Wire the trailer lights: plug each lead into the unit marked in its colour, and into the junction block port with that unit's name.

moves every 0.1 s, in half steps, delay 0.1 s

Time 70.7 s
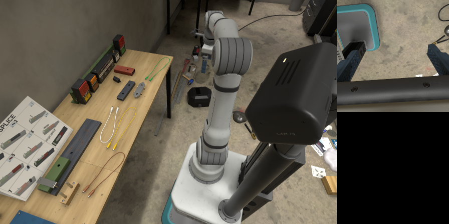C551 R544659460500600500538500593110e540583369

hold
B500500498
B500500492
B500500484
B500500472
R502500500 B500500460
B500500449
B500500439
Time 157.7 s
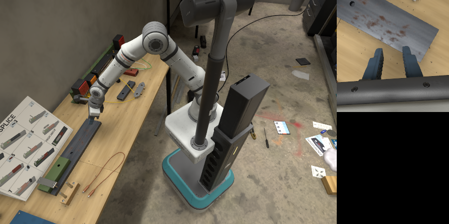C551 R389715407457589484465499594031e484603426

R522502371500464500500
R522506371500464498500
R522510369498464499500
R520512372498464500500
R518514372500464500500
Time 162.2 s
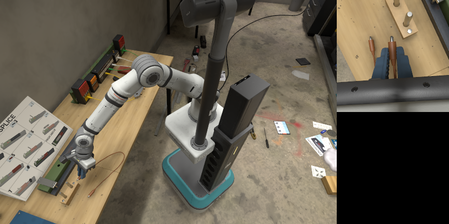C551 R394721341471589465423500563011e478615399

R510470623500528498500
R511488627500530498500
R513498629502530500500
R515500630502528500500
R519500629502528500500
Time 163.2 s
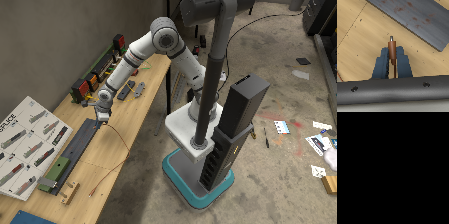C551 R402712408457589483465501594011e495596428

R535500625502530500500
R535500627500528500500
R532502630500528500500
R527502629502530500500
R519500629502530500500
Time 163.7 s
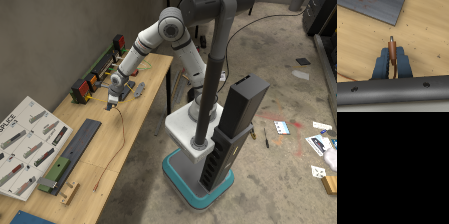C551 R410713440454589495490501599011e501593438

R513500631502530500500
R506500634500530500500
R499502632500530500500
R491502632500528500500
R484502629502526500500
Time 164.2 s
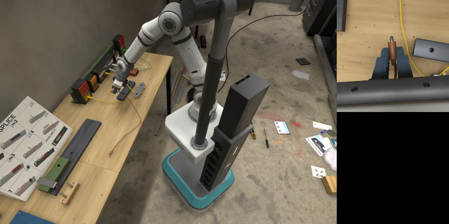C551 R412713473455589506516501599011e500595450

R476502629502520500500
R471504626502512500500
R467508625
R463516620500502500500
R458532613
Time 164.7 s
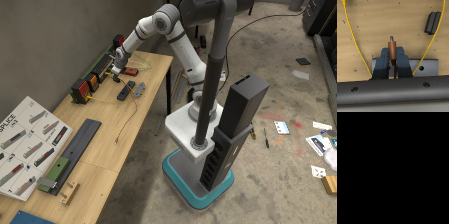C551 R405714506456589512527500596011e492603465

R454552600
R449574568
R447588538
R447582517
R451566512
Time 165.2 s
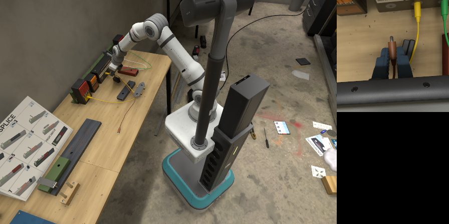C551 R393730524457589512528501596011e478622478

R459544508
R468530506
R482514502
R494506501
hold
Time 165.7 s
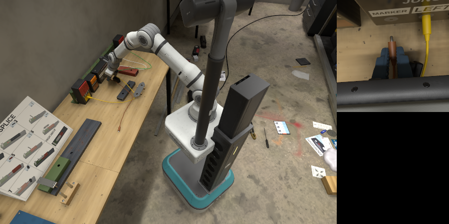C551 R385739526456589512528500596011e472630480

hold
hold
R491496504
R480494509502500501500
R475496508
R477498508
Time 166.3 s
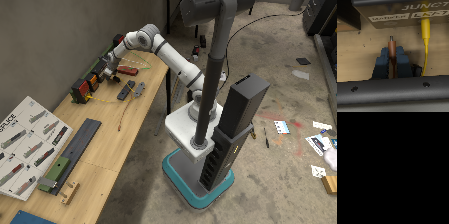C551 R382739527456589513528500596011e471632480

R481498507
R483500506
R483500504
R483500504
R481498505
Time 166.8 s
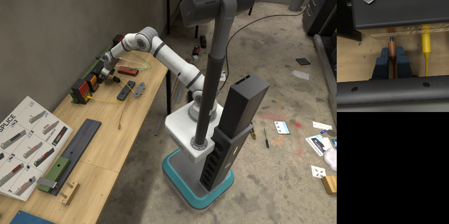C551 R378739528456589513528500596011e469635480

R477500506
R475500508501500504500
R477500506
hold
R479500505
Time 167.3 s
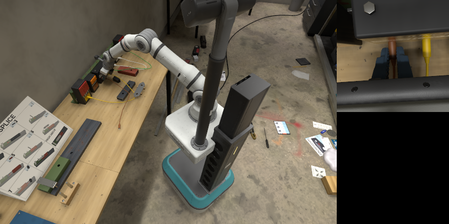C551 R377739529457590512528500596011e468637481

hold
hold
R486500503
R492500502
R498500500
R502500500
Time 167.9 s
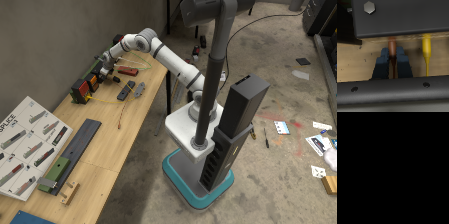C551 R377739529456589513528500596011e469636480

R504500499
hold
hold
R504498499500500500519
hold
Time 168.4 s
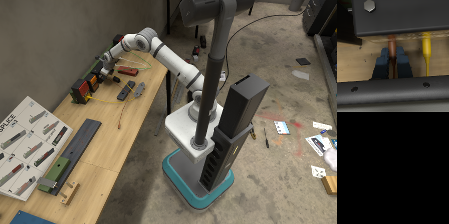C551 R377739529455588513528500596011e469636480

hold
hold
R500500500
hold
R502496500
R511480495
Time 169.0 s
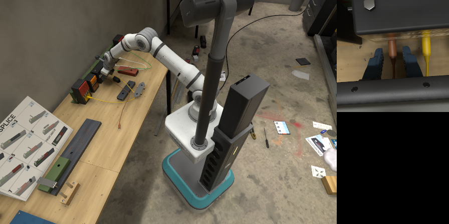C551 R377739529455588513528500596030e469635480

R521460487
R536436471500494500500
R546428454500486498500
R551430440500470498500
R548442428500454498500
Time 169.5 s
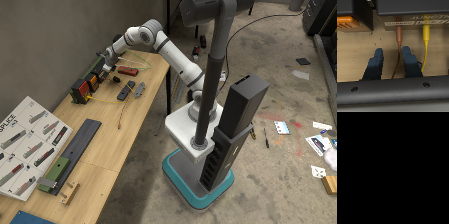C551 R386724520455589509518500598030e478620475

R546456421498444499500
R543466413498440500500
R542474410498440500500
R541480406500440498500
R538488402500440498500
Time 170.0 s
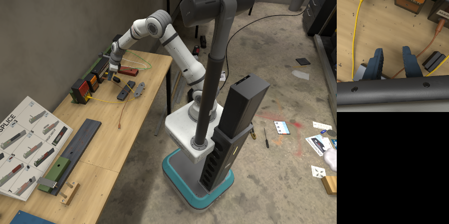C551 R397716499456589486469500595030e487608468

R535492401500440498500
R533496401498442499500
R532498404498442499500
R532502402500442500500
R532504402500442500500
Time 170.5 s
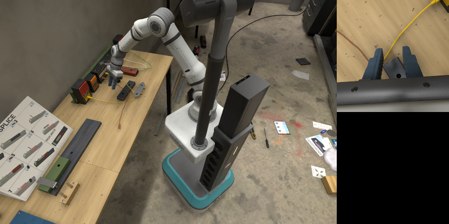C551 R405715477467589468430500571030e489605463

R532506402500442498500
R530510402500442498500
R530516402498442499500
R530522404498442500500
R528528411500444500500
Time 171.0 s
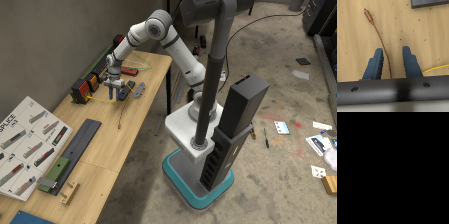C551 R413718452488589456404500528030e487604455

R523532418500448500500
R518536432500458500500
R513540445500470500500
R509536461500484500500
R506532474
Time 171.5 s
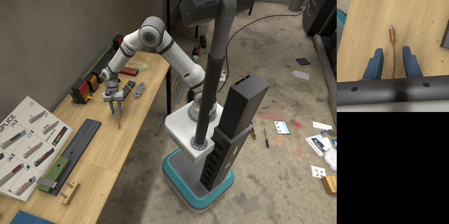C551 R419727433505589455401500490030e479608447

R503518487
hold
hold
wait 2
R499518496
R500536492
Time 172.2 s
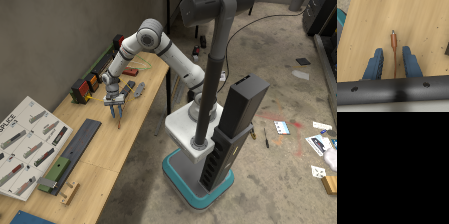C551 R419730431505589455401500490030e477609446

R499552486
R500552484500498500500
R502548481
R502540483
R501528487
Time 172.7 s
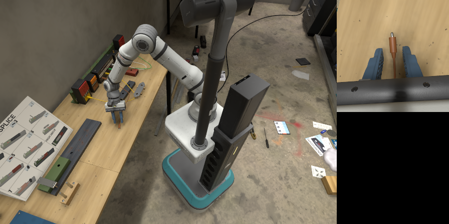C551 R419742428505589455401500489030e470616445

R502520489
R501510494
hold
hold
R500500500500500500470
R500500500
